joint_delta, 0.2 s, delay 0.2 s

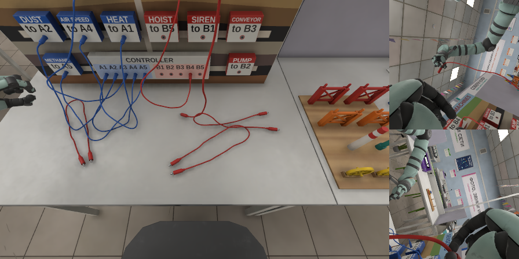R joints 105 52 -30 88 -91 83 120, 495 -20 510, 40 46 -79, -22 89 40, 0, tips 15 32 90, 17 45 91, 5 37 53. L joints 52 121 -70 119 19 75 6, 410 309 261, 54 -67 -51, 3 62 -79, 7, tips 15 -26 90, 15 -54 91, 6 -37 63. Torso joints 180. Base. Head 0 46. Camera 178 1 502, 52 0 -85, 0 -100 0

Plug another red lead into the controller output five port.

R634483467414426484642500t502511494i501489493m500500500 L500499500499499501500501t500500500i500500500m500500500 B500500500 E500500
